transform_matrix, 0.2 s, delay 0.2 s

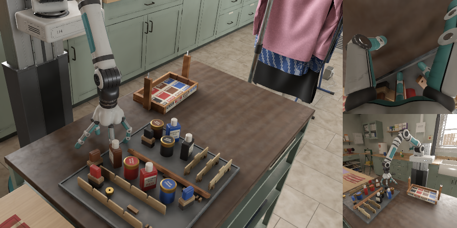R 587 -210 903, 0 0 -100, 100 -3 0, 99, tips 0 -58 146, 113 -36 129, 34 46 147, -34 47 147, -112 -36 130. Base. Camera 1253 -893 1683, -43 70 -57, 82 57 9
matrix: 0.026 1.000 0.001 0.587 1.000 -0.026 -0.003 -0.210 -0.003 0.001 -1.000 0.903; gripper: 0.099; thumb: 0.000 -0.058 0.146; index: 0.113 -0.036 0.129; middle: 0.034 0.046 0.147; ring: -0.034 0.047 0.147; little: -0.112 -0.036 0.130
base: 0.000 0.000 0.000

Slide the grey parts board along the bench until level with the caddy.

matrix: 0.026 1.000 0.001 0.570 1.000 -0.026 -0.003 -0.209 -0.003 0.001 -1.000 0.904; index: 0.112 -0.036 0.130
